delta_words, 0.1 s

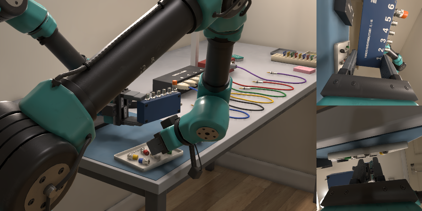R 4 520 1203, -63 57 53, -64 0 -77, 21. L -43 467 1320, 90 -1 -44, -1 -100 1, 60. Camera 563, 0 33 95, 100 -1 0

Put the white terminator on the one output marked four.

R down 6 near 1 close 3 L up 1 tipaway 0 close 10
